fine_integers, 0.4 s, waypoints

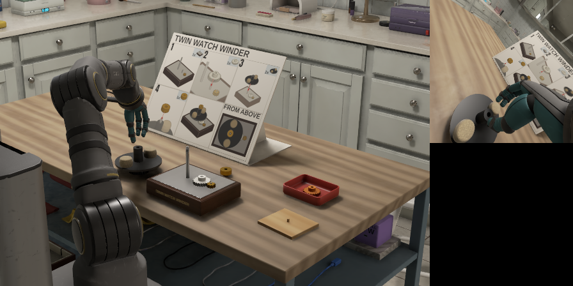R 481 398 98, 0 0 -100, 92 40 0, 32, tips 13 17 105, 20 62 105, 6 62 105. Base. Camera -614 -857 732, 69 62 -37, 67 -74 0
48084,39764,9830,17246,26230,-23,3203,1256,1715,10463,2035,6179,10504,554,6175,10504,0,0,0

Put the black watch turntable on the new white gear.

48218,39616,6630,17257,26243,-22,3228,1223,1701,10461,2035,6158,10579,502,6240,10535,16,4,-4
